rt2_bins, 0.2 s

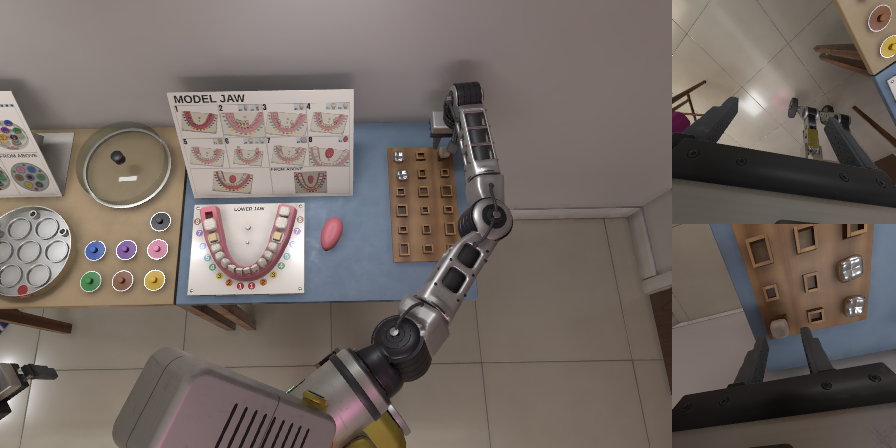R 367 -672 86, 0 1 -100, 60 80 1, 42. L 414 375 259, 0 0 -100, 0 -100 0, 110. Base. Camera 60 -99 1207, 26 -19 -95, -61 -79 -1

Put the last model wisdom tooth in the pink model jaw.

0 126 124 115 127 127 129 158 128 128 128 128 128 128 0 128 128 128
